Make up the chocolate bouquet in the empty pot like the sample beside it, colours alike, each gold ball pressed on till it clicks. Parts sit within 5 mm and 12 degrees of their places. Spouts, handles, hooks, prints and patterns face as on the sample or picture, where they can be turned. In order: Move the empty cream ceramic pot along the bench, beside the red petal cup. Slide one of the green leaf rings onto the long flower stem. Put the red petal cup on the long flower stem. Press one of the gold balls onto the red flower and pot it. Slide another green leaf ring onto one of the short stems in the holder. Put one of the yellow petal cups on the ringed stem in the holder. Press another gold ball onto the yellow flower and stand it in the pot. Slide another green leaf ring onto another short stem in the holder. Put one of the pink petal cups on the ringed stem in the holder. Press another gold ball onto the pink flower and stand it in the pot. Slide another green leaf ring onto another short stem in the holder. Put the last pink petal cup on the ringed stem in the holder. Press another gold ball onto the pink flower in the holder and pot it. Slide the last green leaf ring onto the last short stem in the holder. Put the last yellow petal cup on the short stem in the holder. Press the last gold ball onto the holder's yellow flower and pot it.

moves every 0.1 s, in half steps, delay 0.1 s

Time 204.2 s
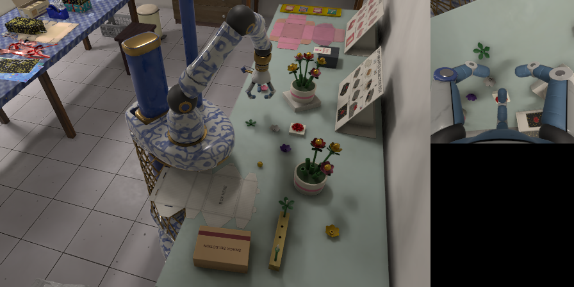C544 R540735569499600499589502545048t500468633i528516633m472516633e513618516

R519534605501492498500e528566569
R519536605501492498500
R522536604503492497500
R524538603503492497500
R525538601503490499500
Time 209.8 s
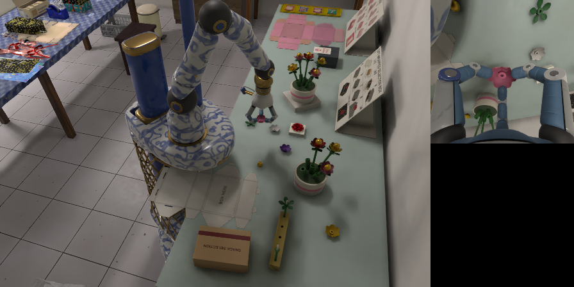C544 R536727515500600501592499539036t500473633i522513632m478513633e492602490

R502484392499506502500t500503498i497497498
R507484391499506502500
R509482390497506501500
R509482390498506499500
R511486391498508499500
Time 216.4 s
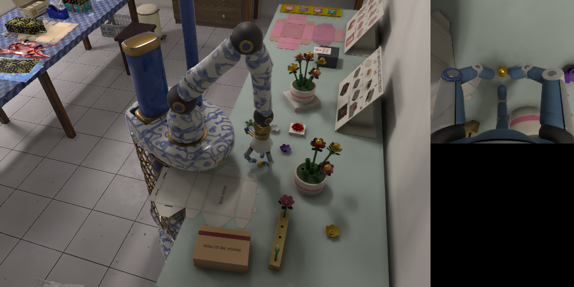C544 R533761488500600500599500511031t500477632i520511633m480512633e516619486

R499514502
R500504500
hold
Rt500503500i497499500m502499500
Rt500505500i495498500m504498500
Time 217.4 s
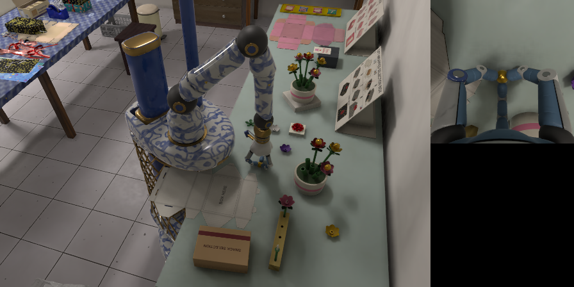C544 R533765487500600499599500511017t500483633i514508633m485508633e520621487

Rt500502498i496498497m504498497
R500498500t500502497i495497496m505498496
R500486500
R502470496t500503498
R504452480i494497496m505497497
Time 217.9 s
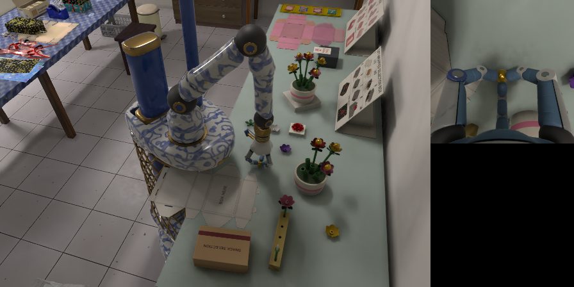C544 R533762487500600499599500511016t500483632i513508633m486508632e519620487

R508442458
R513438436t500505497i493496495m506497495
R518440420500498500500i492496495m507496495
R519444412500496500500
R521448409t500506496i491495493m508495494
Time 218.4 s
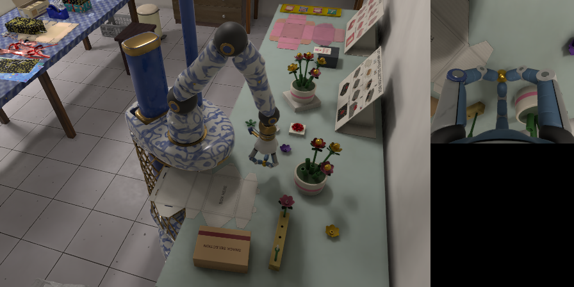C544 R536747472500600499599500512016t500483632i513508633m486508632e503611473

R522450407500498500500e450494449
R522452407500498500500t500507495i490494492m510495493
R520456406500498500500
R521458404500498500500t500508495i488493491m511494492
R521458404500498500500
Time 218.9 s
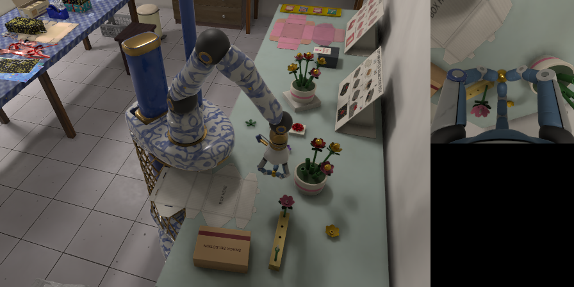C544 R541734447500600500599500515016t500484632i513508632m486508632e490610461

R521460404498496499500t500509494i487492490m512493491
R520468406t500510494m513492491
R520476410498498499500i486491489m514492490
R516490430t500511493i485491488m514492489
R510500454m515491488
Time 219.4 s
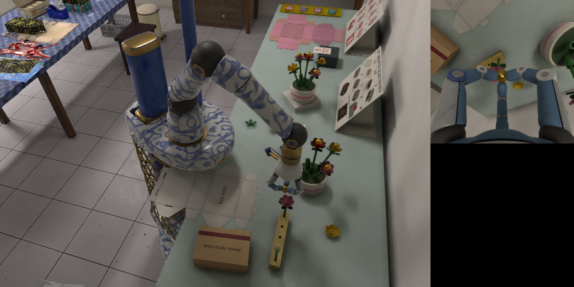C544 R546725422500600500599500517016t500484632i513507632m486507632e487614451

R505502478t500512492i484490487
Rm516491487
Rt500513491i483490486m517490486
Ri482489485
R500502500t500514490i482489484m518490485
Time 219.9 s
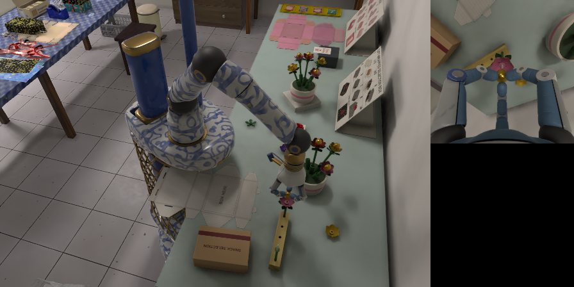C544 R547726418500600500599500517016t500484632i513507633m486507632e488616449

R500512500
R500522500500502500500t500515490i481488483m519489484
R500522500
R502518501
R502516501
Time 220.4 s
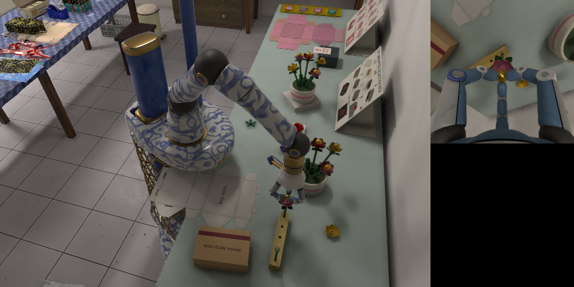C544 R547730418500600500599500516016t500484632i513507633m486507632e489617447

R500518500
R500518500
R500520500
R500522500
R500524500
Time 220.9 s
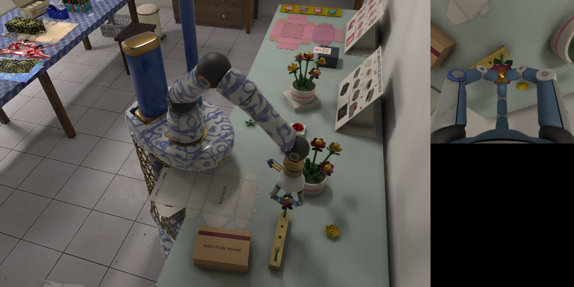C544 R547734418500600499599500516016t500484632i514507632m486508632e491619446

R497524501i479490483m520489483
R497522501
R500514500
R500504500
R500492500
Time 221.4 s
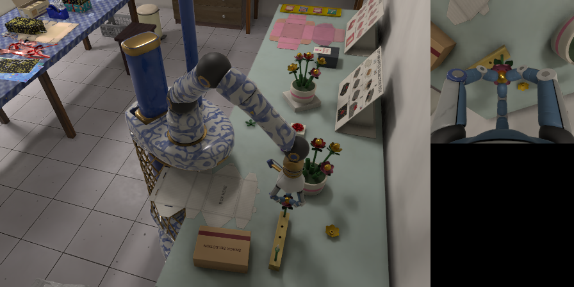C544 R547734418500600499599500516016t500484631i514507631m486508631e491619446

R499480502
R499464502
R500454500
R500446500
R500442500
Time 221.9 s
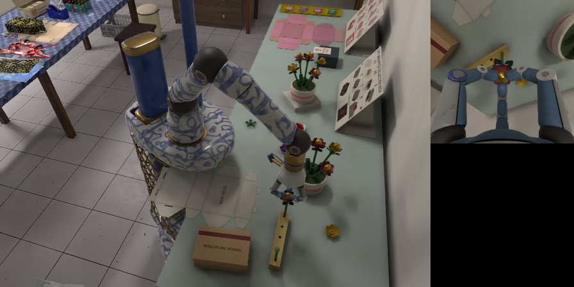C544 R547726418500600499599500516016t500484632i514507632m486508632e488616449

R500452500
R500468500
R500484500
hold
hold
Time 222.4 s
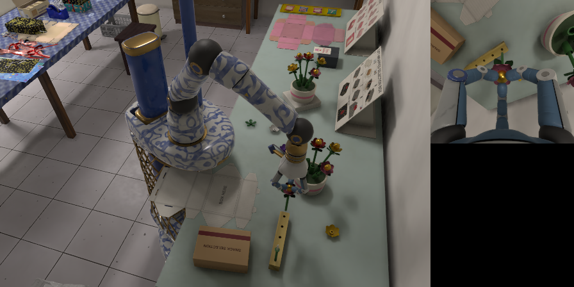C544 R547717418500600499599500516016t500484632i514507632m486508632e485612452

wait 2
R503494512497498501500
R510486531496492500500
R517476560491486500500
R522470584487480501500
R520468598482476501500
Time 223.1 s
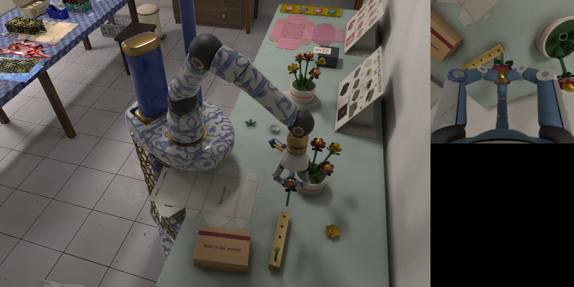C544 R549714425500600496598501522016t500484632i514507632m486508632e486610457

R515472603481474503500
R511478608482476501500
R510484610484476502500
R510484610484474502500
R513486609484474502500
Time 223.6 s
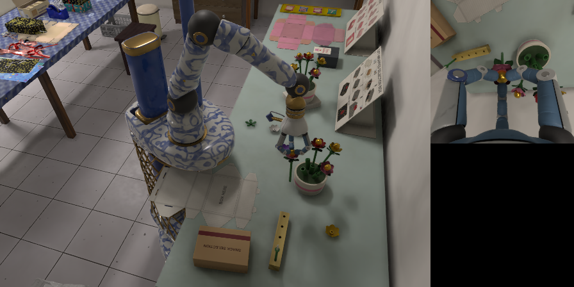C544 R554707452502598479590507542016t500484632i514507632m486508632e485602475

R522492604482476501500
R537496600482476501500e537510516
R555506583484476502500e559522504
R567512565488480501500
R559512544491486500500
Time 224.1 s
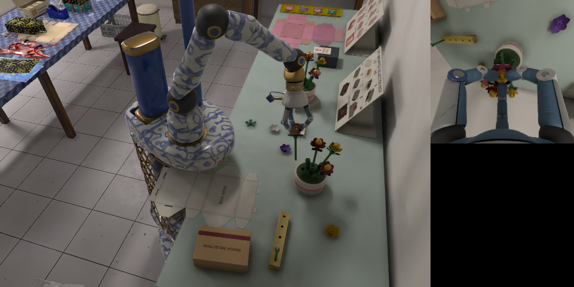C544 R563705478507593464578517560016t500484632i514507632m486508632e493603483

R541506525494490499500
R520502509
hold
hold
hold
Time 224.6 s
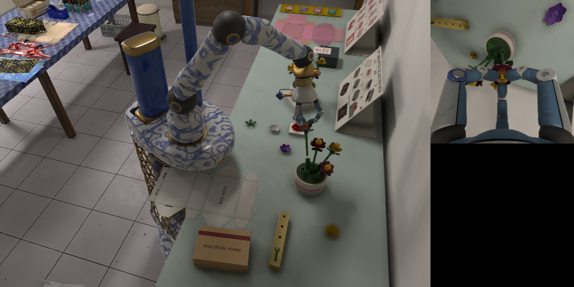C544 R573707485509591460573521565016t500484632i514507632m486508632e502608484

hold
hold
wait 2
R500508496
R501516494499498497500
R501518492
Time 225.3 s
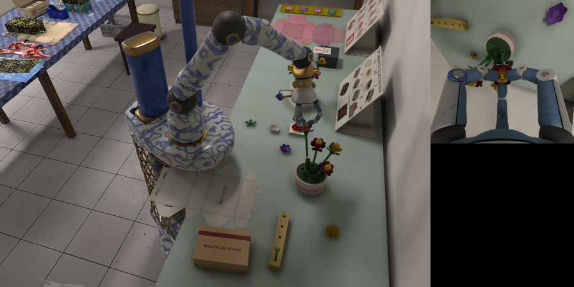C544 R573708484510591460573521565016t500484632i514507632m486508632e502608484

R501516494
R501516494
R503516493
R505522489
R504528486
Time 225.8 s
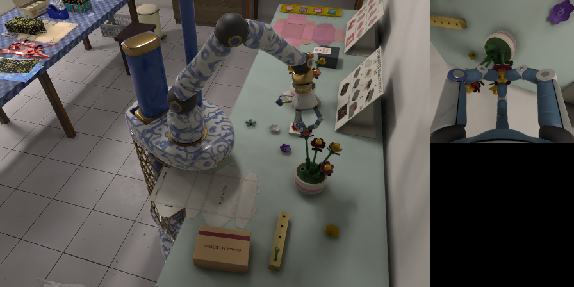C544 R573713482511591460573520565016t500484632i514507632m486508632e504609483

R503526488
R501520492t500511492i484491487m516491488
R500510496t500504498i494497497m506497497
Rt500499500i501500500m499500500
Rt500498500i501501500m499501500
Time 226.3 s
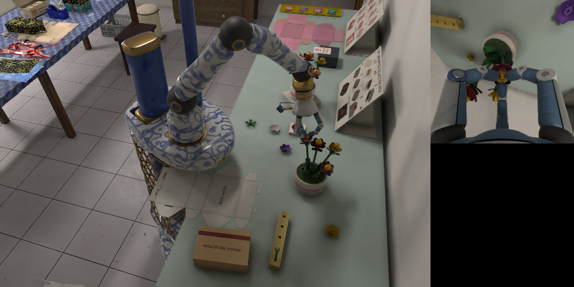C544 R574718480511591460573520565016t500484632i514507632m486508632e507611481

Rt500497500i502501500m498501500
R500500500t500497500i503502500m497502500
Rt500496500i504502500m497502500
hold
hold
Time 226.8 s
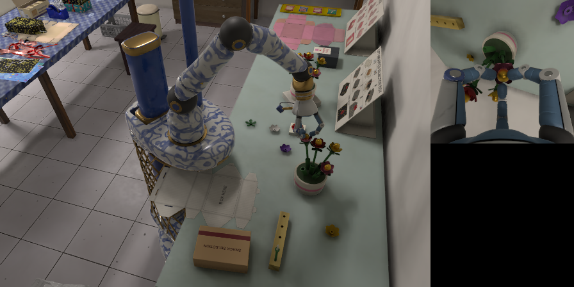C544 R574718480511591460573520565024t500479632i517509632m483510632e507611482

Ri501501500
R499496502
R497484507
R493472516t500501500i500501500
R479474537503496503500t500503499i496499498m503498498
R468486558506490505500t500502500i498500500m501499500
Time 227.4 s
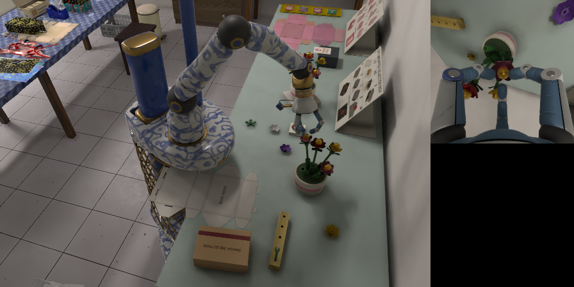C544 R573715481511591460573520565026t500479632i519510632m482510632e505610482

R456508575510484507500t500502499i497498499m503498499
R447528584514482508500t500500501i500500501m499500501
R444540587514482508500
R444546587514482508500m499501501
R447550586514484508500e521512507
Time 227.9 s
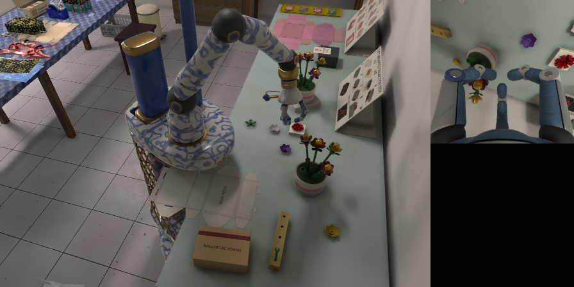C544 R562719502511595470562517576022t500481633i516510632m484509632e502607487

R447552584514484508500
R447554584514482508500
R447552584514482508500
R446552581514482508500
R447556579514484508500
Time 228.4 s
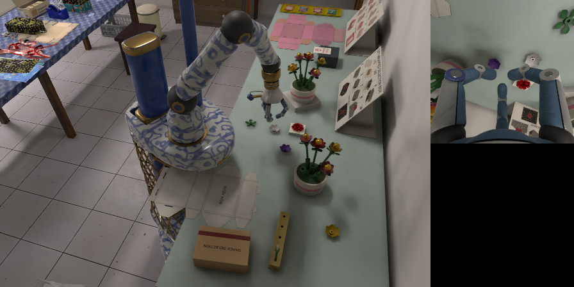C544 R548733525508598482548512587023t500480633i516510632m483510632e510612492

R449560580514484508500
R452562579515484506500
R453562576515484506500
R456560570512486508500
R466546553508488506500e528538535
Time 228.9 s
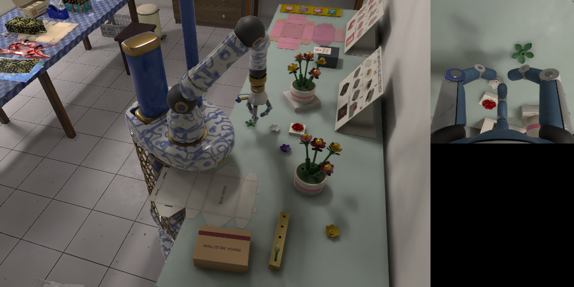C544 R536748545504600494535505594023t500480633i516510632m483510632e520622503

R478530534505492502500e519526522
R489514515
hold
hold
hold
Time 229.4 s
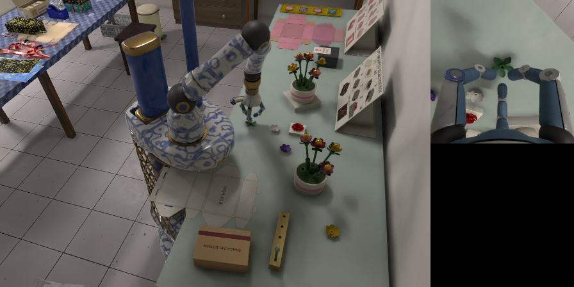C544 R529757556501600499528501596023t500480633i516510632m483510632e525628509

R500514500502500501500
R500528500
R503534499
R503536499
R500532500
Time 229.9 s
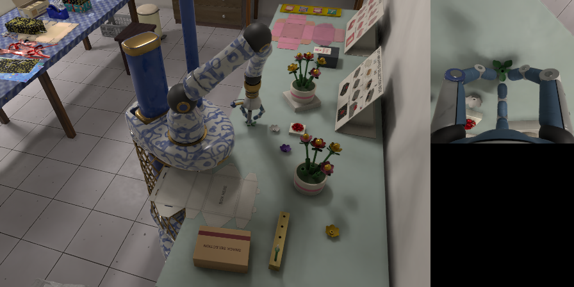C544 R530762556500600500528500596023t500480633i516510632m483510632e527631511

R498526499
R498514499
Rt500502500i498499500m501499501
Rt500504501i497498501m502498502
Rm502499502
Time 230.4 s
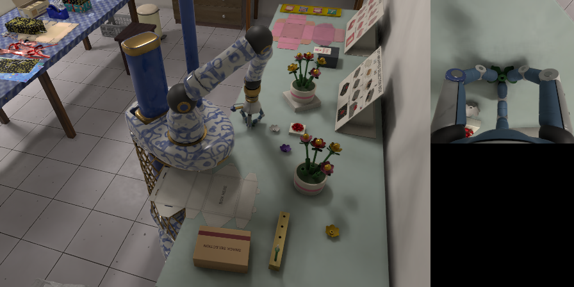C544 R530767556500600500528500596019t500482632i515509631m485509631e528634514

Rt500503501i497498501m503499501
Rt500501501i497498501m503498501
Rt500498501i499499501m500500501
Rt500501499i499499498m501499499
Rt500503498i497498497m503499498
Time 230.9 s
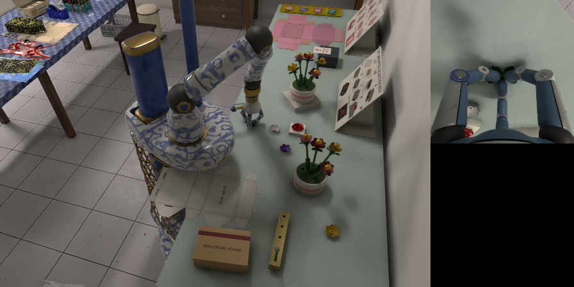C544 R530767556500600500528500596010t500486632i511507633m489506632e528634514

R501500498
R501486498t500502499
R500468496502502501500m503498498
R500448480t500502499i496498498m504497498
R502434461500502500500
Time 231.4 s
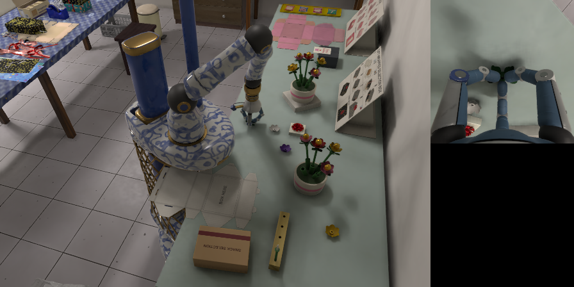C544 R530765555500600500528500596010t500487632i511506631m489506631e527632512

R502426442500502500500
R502424426500504500500t500503498m504498497
R502428416499504502500
R504434412499504502500
R505444406499504502500
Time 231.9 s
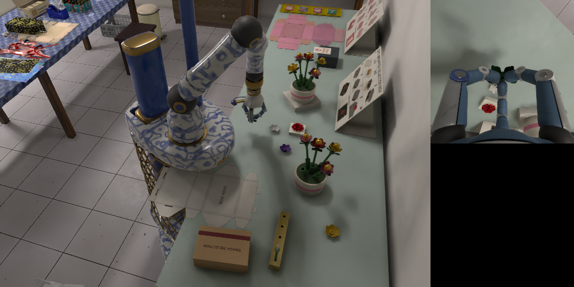C544 R530745539501600501531499595010t500487632i511506632m489506632e515616493

R503454399499506502500
R503468394497506501500
R504478392498506499500e441482436
R505484391500506500500e444488440
R504486388e445492447
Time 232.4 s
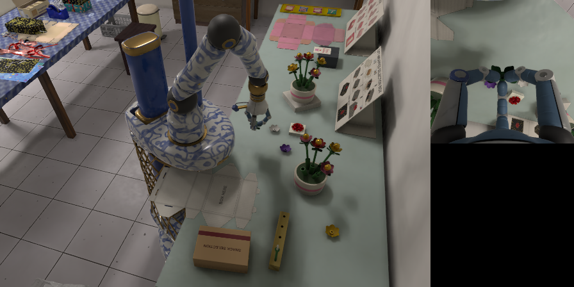C544 R530734513501600501536499593010t500487632i511506632m489506632e497607475

R503488390499504502500e446496454
R504488392497506501500e449498458
R504486392498506499500e451500458
R505486391498506499500e454504460
R506486389497506501500
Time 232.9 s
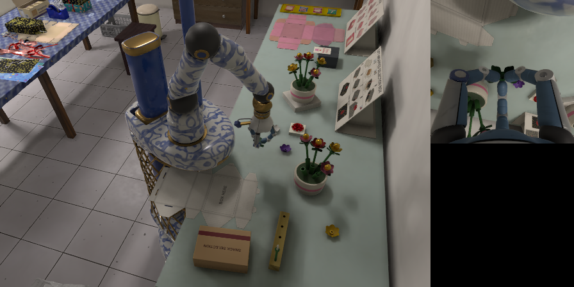C544 R531730483500600502540498592010t500487632i511506632m489506632e482606461

R505488391497506501500
R505488391498506499500
R505488391498506499500
R505488391498506499500
R505486391497506501500
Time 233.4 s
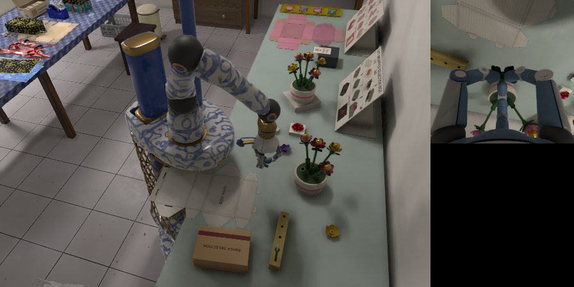C544 R531727454500600501545499590010t500487632i511506632m489506632e471609451

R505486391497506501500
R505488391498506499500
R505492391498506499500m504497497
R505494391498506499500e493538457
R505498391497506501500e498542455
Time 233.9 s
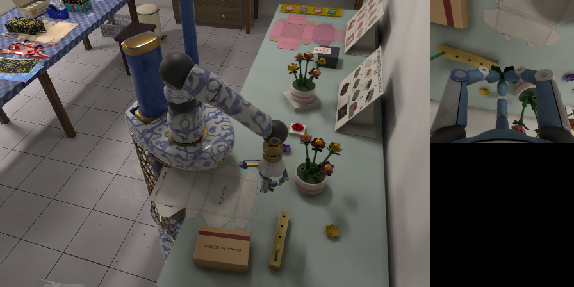C544 R532724424500600501549499587010t500487632i511506632m489506632e466616441

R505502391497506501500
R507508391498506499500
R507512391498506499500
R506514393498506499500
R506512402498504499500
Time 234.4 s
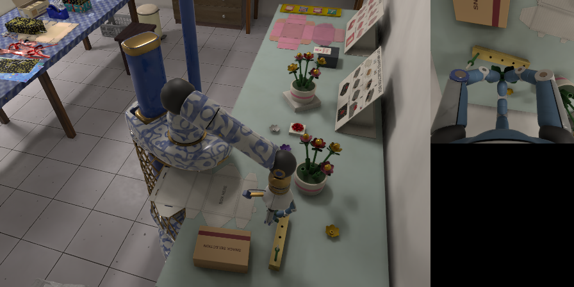C544 R532724397500600501553499584010t500487632i511506632m489506632e467629429

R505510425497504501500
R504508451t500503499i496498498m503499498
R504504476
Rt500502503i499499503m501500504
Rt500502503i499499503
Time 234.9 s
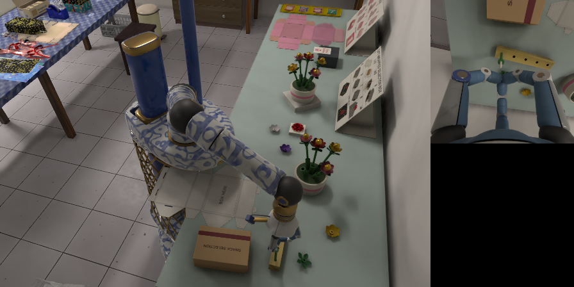C544 R533727377499600501556499583001t500491630i507504630m493504629e472639423

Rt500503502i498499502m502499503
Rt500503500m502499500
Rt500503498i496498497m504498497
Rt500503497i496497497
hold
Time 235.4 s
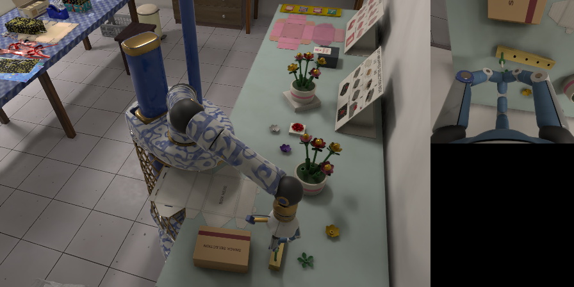C544 R533727377499600500556500583000t500492634i507504633m493504633e472639423

R504500500500504500500
R514502502500512500500t500498499i501501499m499501499
R527506503500522500500t500491500i507504499m493504499
R538510504500530500500t500488501i510506500m490506500
R542514503500536500500t500491500
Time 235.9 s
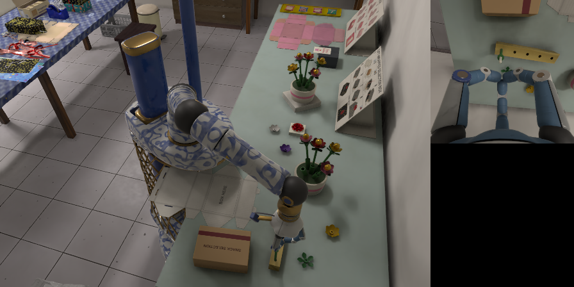C544 R536728377499600501563500577004t500489633i508505632m492505632e474640423

R544518504500536500500
R546522505500536500500i502501500
R544528504500536500500
R544538504498536499500
R544552504498538499500
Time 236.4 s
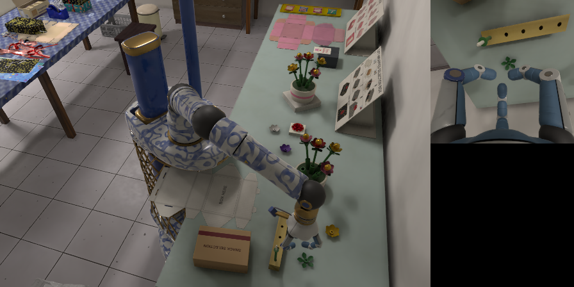C544 R549734378499600501587500549023t500480633i517510633m483510633e486646424

R542566503500536500500
R538582504500530500500
R529582504498524499500
R517562501498516499500
R508538501
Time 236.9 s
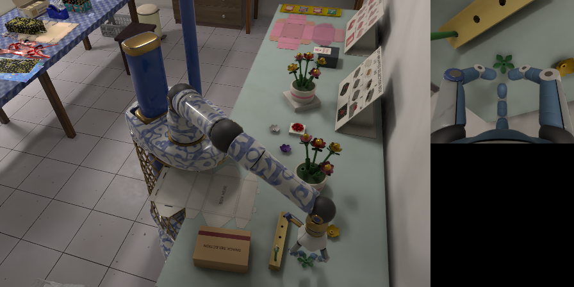C544 R558754379499600501597500524023t500480633i517510633m483510633e498660424

R504518502498502499500
hold
R500498500500500500500
hold
hold
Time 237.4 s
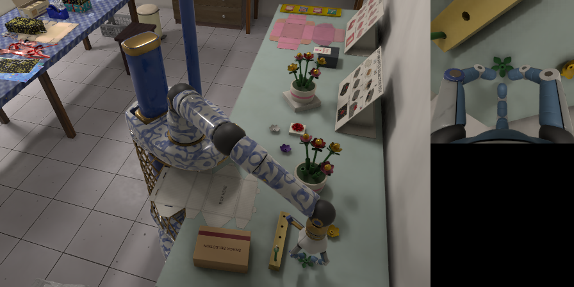C544 R559757379499600500598500522023t500480633i517510633m483510633e500663424

R500512500
R498526499
R498536499498500499500
R499538502e496524494
R499532502e498524495
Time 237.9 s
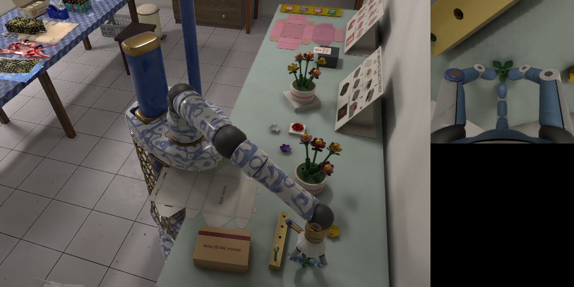C544 R559763379500600500598500522023t500480633i517510633m483510633e500666424

R500526500
R500514500
hold
hold
Rt500503500i499499501m501499501
Rt500505500i497498501m503498501
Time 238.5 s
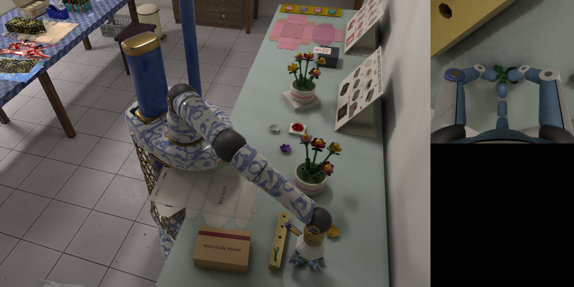C544 R559767379500600499598500522021t500480632i516509632m485509631e500670423

hold
Rt500504500i496498500m503498501
Rt500503500i501500500m503498501
Rt500504501m503498501
Rt500504501m499501501
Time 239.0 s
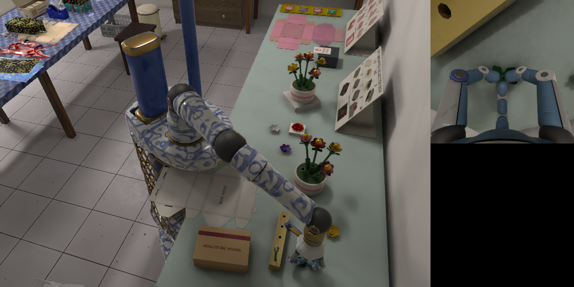C544 R559767379500600499598500522011t500487632i512507632m489507632e500670423

Rt500499500i498499500m501500500
Rt500501498i494497497m503498497
Rm504497497
R500502500
R500490500i495498498
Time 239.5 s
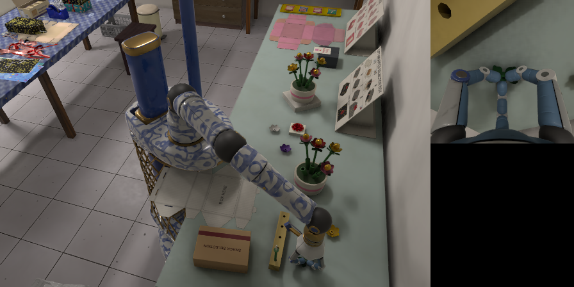C544 R559767379500600499598500522010t500488632i513507632m489506632e500670423

R499476502
R497454501
R494434499i497499498m504499498
R487418499
R481408498i497498498
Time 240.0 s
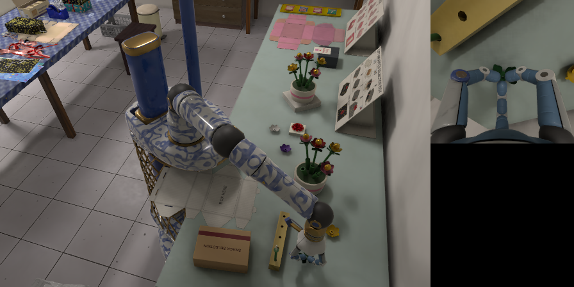C544 R558758379500600499598500522010t500488632i512507632m489506632e498663423

R472406499
R462410496m505498497
R450418495t500502498i495498497
R437428494t500503498
R426450494e436450502
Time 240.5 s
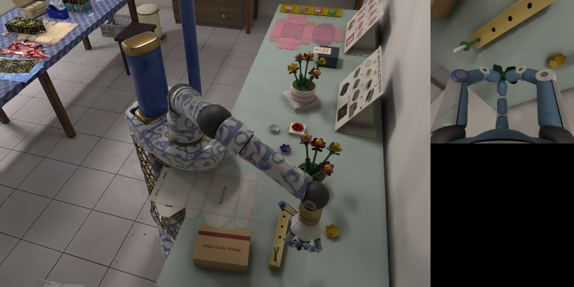C544 R550734378500600499598500521010t500488632i512507632m490506632e489645425

R424472493
R440490493
R460498496t500502498i496498497
R481502498t500501499i497498498m504499498
hold
